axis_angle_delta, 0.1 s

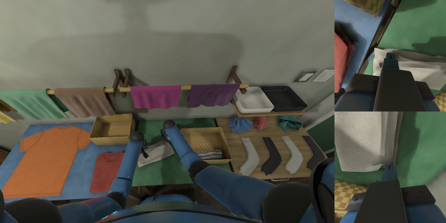R 543 -20 804, 11 8 -99, 76 64 13, 2. L 459 160 806, 6 6 -100, 35 -94 -4, 2. Base. Head -3 52. Camera 106 -4 1684, 62 -3 -78, -5 -100 0

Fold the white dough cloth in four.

right position: -0.1 0.0 -0.1; rotation: -0.89 0.45 0.07 0.1; gripper: 0.0
left position: -0.2 -0.1 0.6; rotation: 0.77 -0.64 -0.01 6.2; gripper: 0.0
base: 0.0 0.0 0.0
